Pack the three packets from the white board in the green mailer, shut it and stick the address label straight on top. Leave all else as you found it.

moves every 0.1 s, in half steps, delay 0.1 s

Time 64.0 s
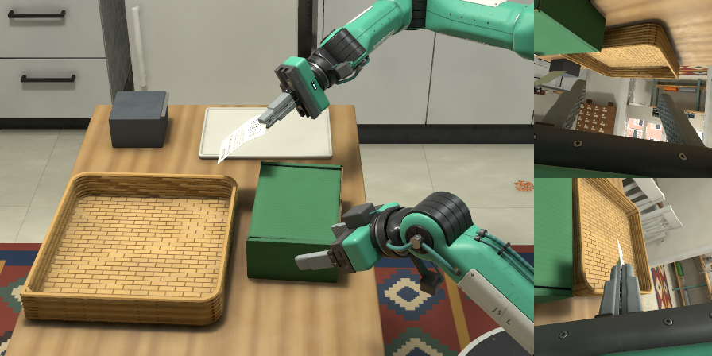C535 R498702587429533438455411503000e581699705 L518699494436557551438500422080e620703417

R561498420500502500500e440518427
R561500420498502500500e438518418
R557504423498502500500
R543524444500502500500
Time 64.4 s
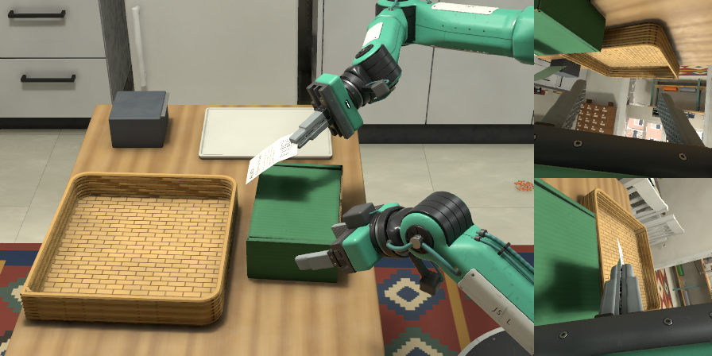C535 R512702569428533439455411504000e572703694 L518699494436557551438500422080e620703417

R528542466
R514540487
R506526499
R513526502
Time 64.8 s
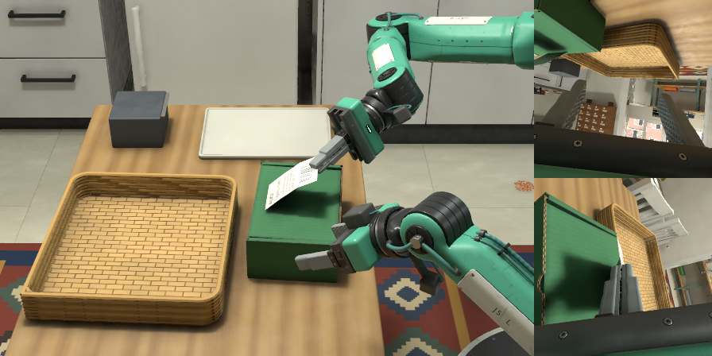C535 R518709560428534440455411504000e569710686 L518699494436557551438500422080e620703417

R520530500
R520534500
R518536501e492518477
R513534502
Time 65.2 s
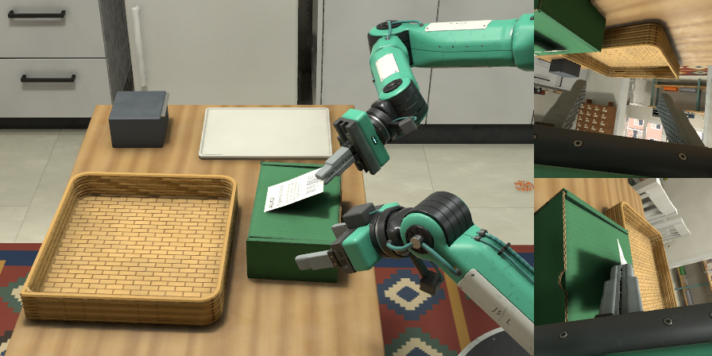C535 R521715559428534440455411504000e570714686 L518699494436557551438500422080e620703417

R509528503
R507522503
R505516503
hold
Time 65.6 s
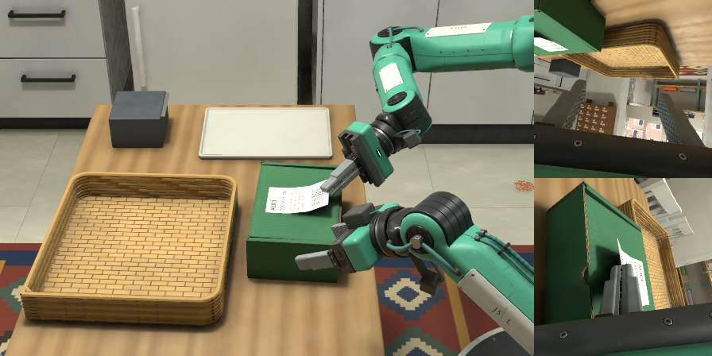C535 R523721559428534440455411504000e572718687 L518699494436557551438500422080e620703417

R502502502500500500514
R500498502
R500496502500500500507
R496492503
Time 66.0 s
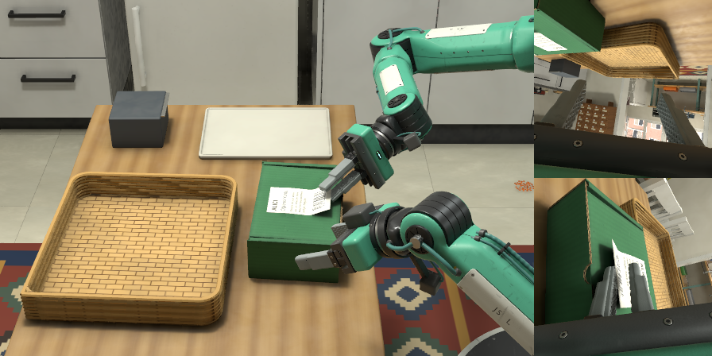C535 R523722559428534440455411504014e572719686 L518699494436557551438500422080e620703417

R496492503
R498494502
R501496504
R511494504
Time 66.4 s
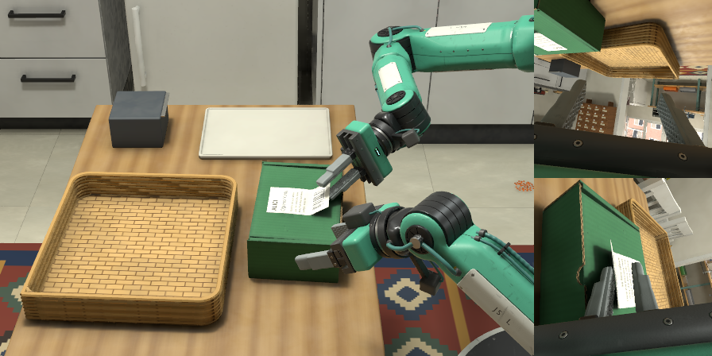C535 R523720559428534440455411504020e571717686 L518699494436557551438500422080e620703417

R523490506
R530488507
R528488507
R517494505
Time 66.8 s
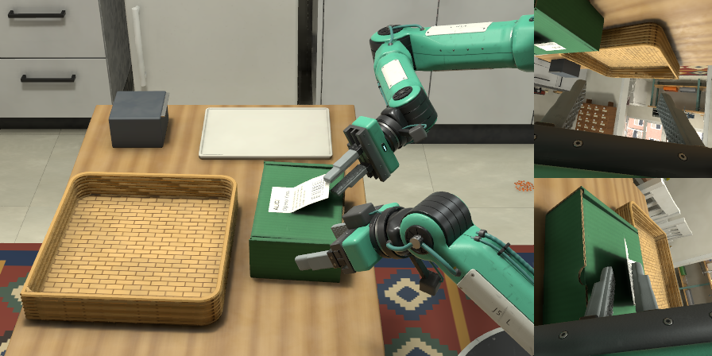C535 R526718560428534440455411504020e572717687 L518699494436557551438500422080e620703417

hold
hold
R502498502497500484494
R502494502497500470489
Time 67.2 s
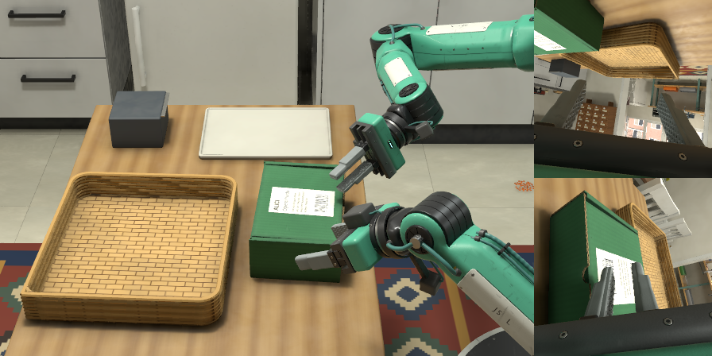C535 R528717560428534440455411504020e572717687 L518699494436557551438500422080e620703417

R502492502496500466500
R502496502496500466492
R502498502496500466500
R502500502496502466500
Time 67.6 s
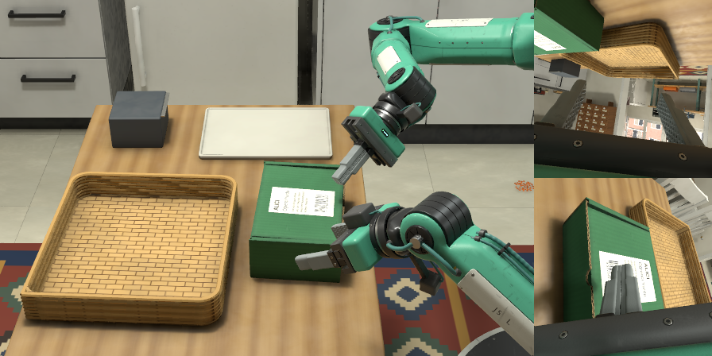C535 R529715560438548439435424506000e569711687 L518699494436557551438500422080e620703417

R500502500496502466500
R494506499496500466500
R489510498496500466500
R489514498496500466500
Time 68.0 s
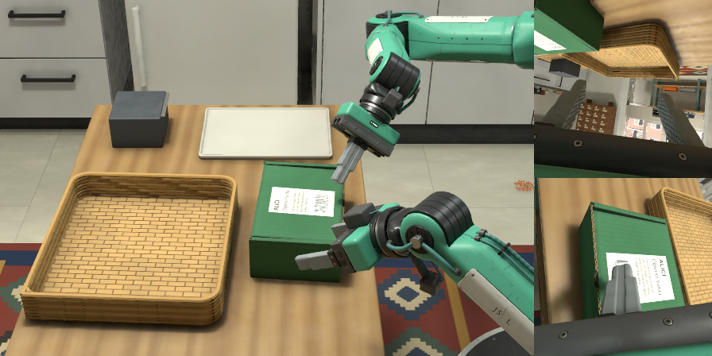C535 R528715560452562438418444509000e568708685 L518699494436557551438500422080e620703417

R487518498496500466500e478492465
R487520496494500467500
R487520496494500467500
R487520498496500468500
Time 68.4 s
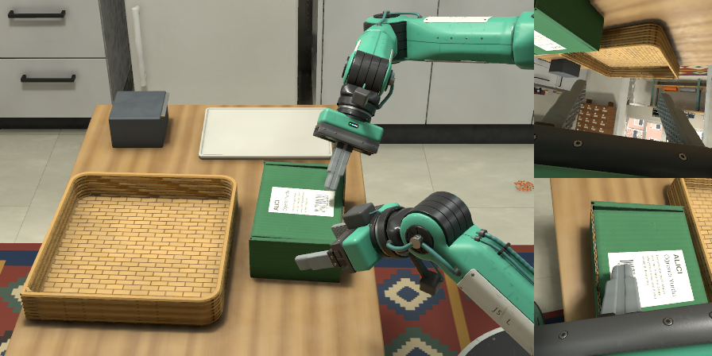C535 R525719558469570436406468510000e566707683 L518699494436557551438500422080e620703417

R492528499499500482500
R498534500499500494500
R503524504
R503506504
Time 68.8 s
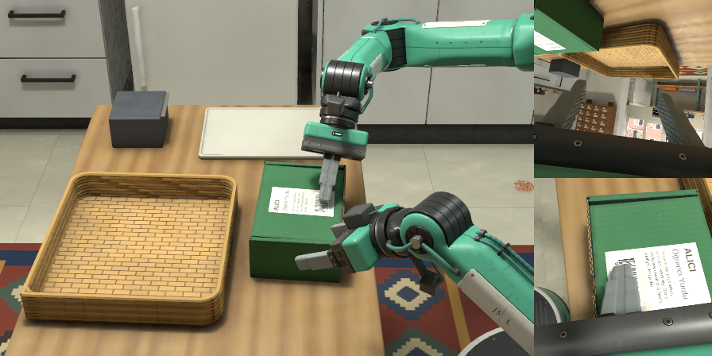C535 R523724557480573435402483510000e565710680 L518699494436557551438500422080e620703417

R503496504
R497484505
R465482508
R441492511
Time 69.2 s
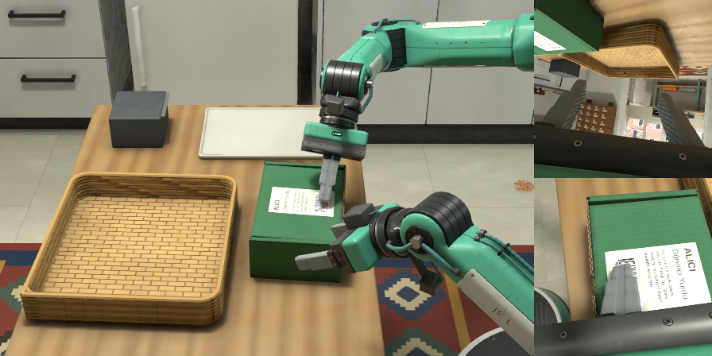C535 R522723558480573434402483510000e565710680 L518700494436557551438500422080e620703417

R457512508
R485524505
R500520502
R503508504
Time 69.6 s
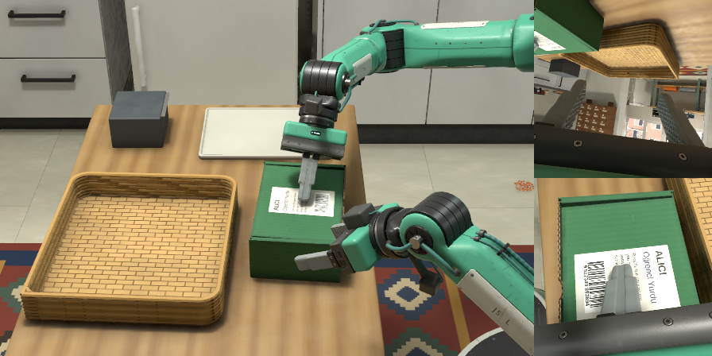C535 R514724558480573434402483510000e564710678 L518699494436557551438500422080e620703417

R503496504
R496484503
R467482506
R441492511
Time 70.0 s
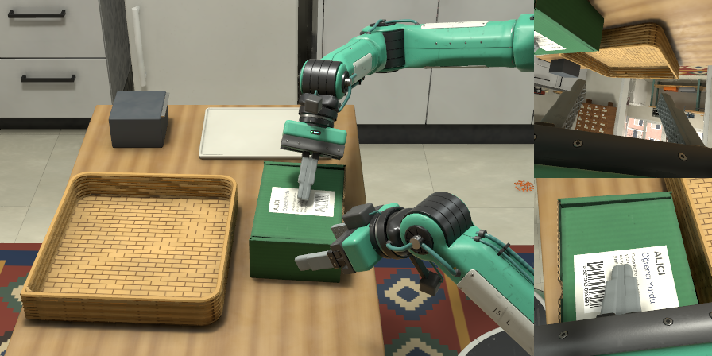C535 R513723558480573434402483510000e564709678 L518700494436557551438500422080e620703417

R455512508
R487526504
R501520504
R503510504
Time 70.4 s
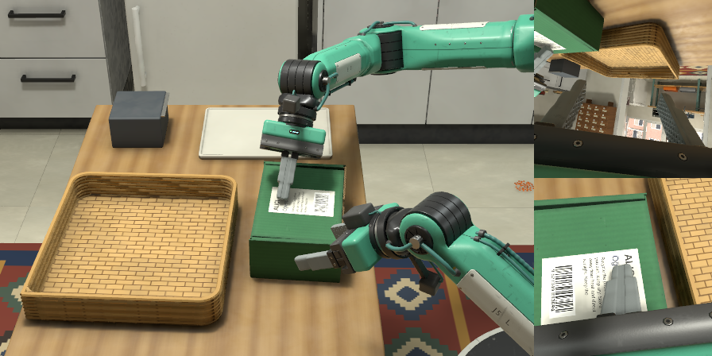C535 R504724559480573434402483510000e563709675 L518699494436557551438500422080e620703417

hold
hold
R503474506500510498513
R506438511495520497528
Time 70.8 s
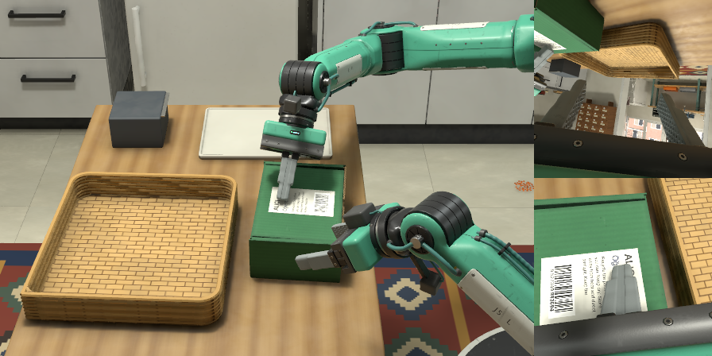C535 R504724559479573434402483511000e563710675 L518699494436557551438500422080e620703417

R524426530493526497500
R542440553493528497517
R553452568491526497500
R556464575491524496515
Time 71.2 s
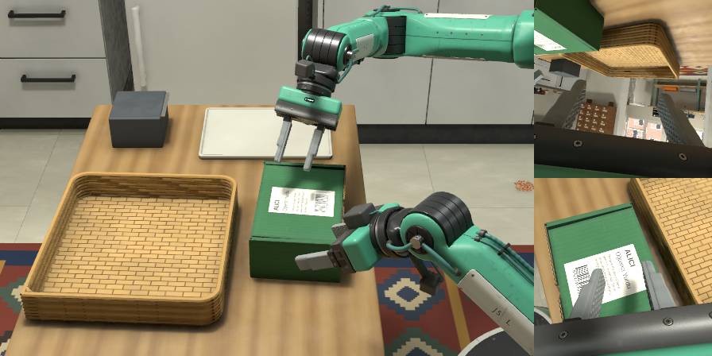C535 R510709568468570436406486531042e565704683 L518699494436557551438500422080e620703417

R559470577491526496500
R560472574491526496514
R561470576491524496500
R559470579493524495514e538474544
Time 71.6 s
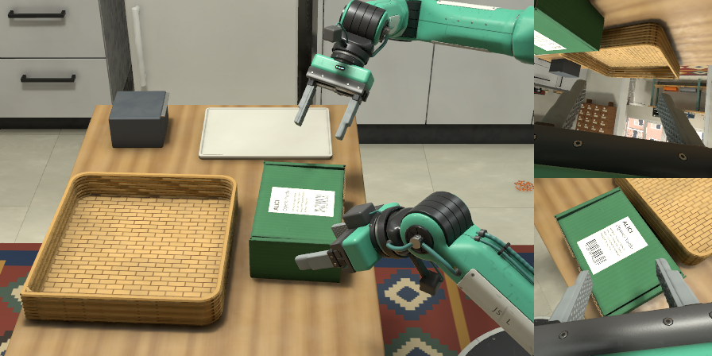C535 R523702584458567439414491550072e576702699 L518699494436557551438500422080e620703417

R559470579493524495500e540474542
R559470577493524497515e544472543
R561472578493526497500e545474537
R556472573493524497500e543480533
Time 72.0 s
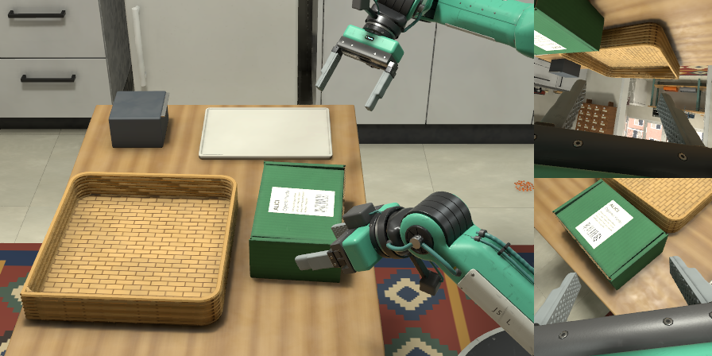C535 R535694601448565444425496566101e591697714 L518699494436557551438500422080e620703417

R535484547495514497500e514488512
R511498516e482492491
hold
hold
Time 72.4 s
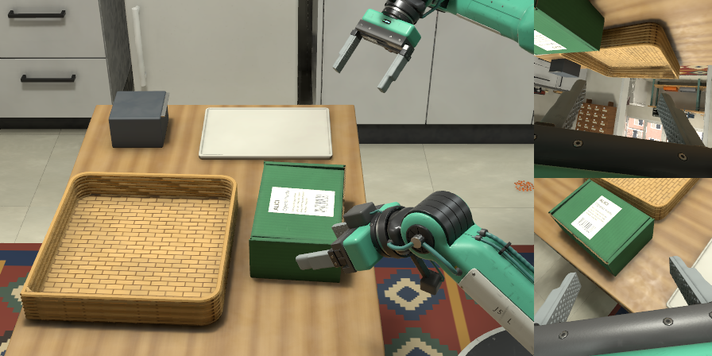C535 R541691609444564447431499572101e601694721 L518699494436557551438500422080e620703417

hold
hold
R503502506
hold
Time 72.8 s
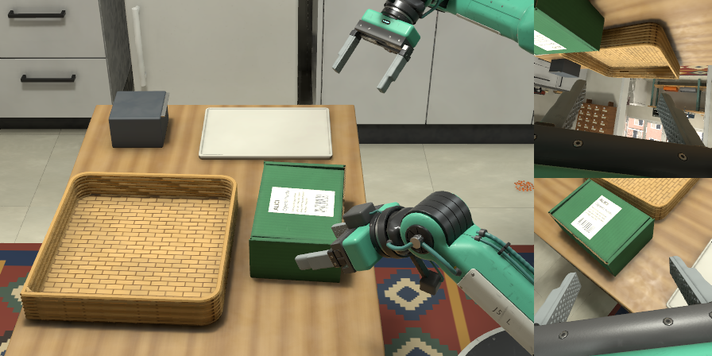C535 R541691609445564447431499572101e601694721 L518699494436557551438500422080e620703417

R503502506
hold
hold
R501502504
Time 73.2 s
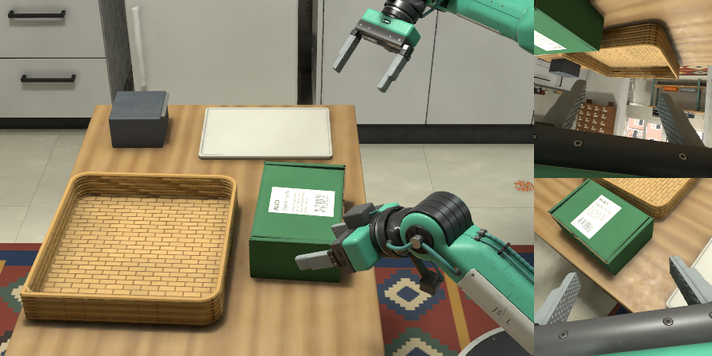C535 R541691609445564447431499572101e601694722 L518699494436557551438500422080e620703417

hold
hold
hold
hold
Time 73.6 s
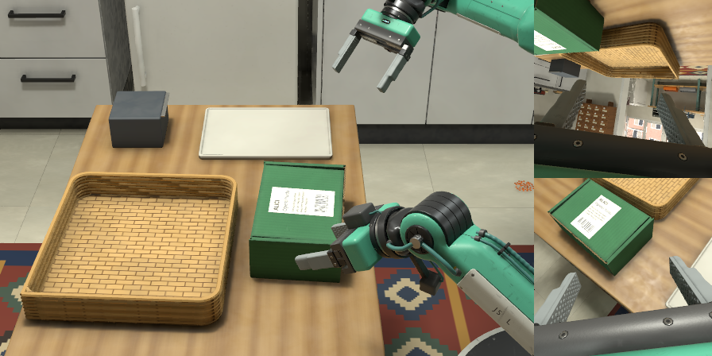C535 R541691609445564447431499572101e601694722 L518699494436557551438500422080e620703417

hold
hold
